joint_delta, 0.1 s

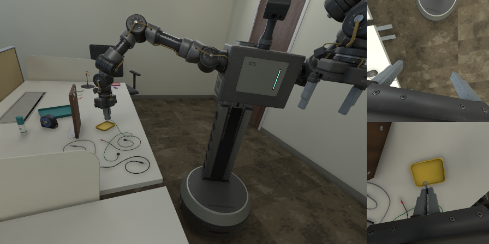R joints 29 110 -87 88 -34 22 11, 130 -758 72, 2 4 -100, -93 37 0, 5. L joints 131 -8 -114 64 -84 49 156, 544 11 413, 0 0 -100, 0 100 0, 110. Torso joints 689. Camera 1007 -397 549, -89 5 -45, -1 99 13

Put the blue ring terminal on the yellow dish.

R514487459450521536536496 L500499499499500500499500
